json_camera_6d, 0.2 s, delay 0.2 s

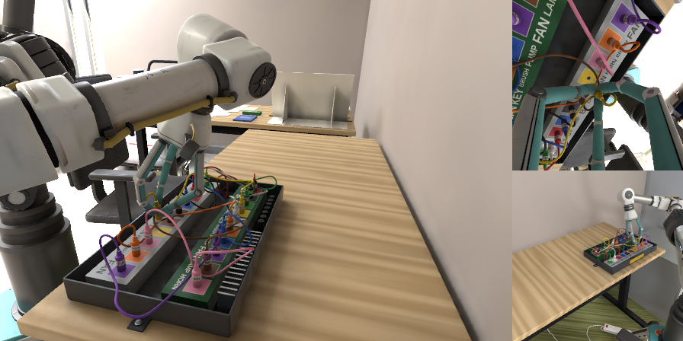R -176 68 544, -40 82 42, -89 -46 6, 8, tips 0 -10 198, 9 3 198, -9 7 199. Base. Camera 346, 2 -93 -36
{"arm": {"position": [-0.176, 0.068, 0.544], "rotation": [-0.239, 0.348, -0.907, -0.886, -0.461, 0.057], "gripper": 0.008, "thumb": [0.000, -0.010, 0.198], "index": [0.009, 0.003, 0.198], "middle": [-0.009, 0.007, 0.199]}, "base": [0.000, 0.000, 0.000]}

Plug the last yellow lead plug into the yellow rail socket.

{"arm": {"position": [-0.176, 0.074, 0.546], "rotation": [-0.240, 0.348, -0.907, -0.888, -0.457, 0.060], "gripper": 0.008, "thumb": [0.000, 0.003, 0.193], "index": [-0.012, -0.007, 0.189], "middle": [0.012, -0.006, 0.189]}, "base": [0.000, 0.000, 0.000]}
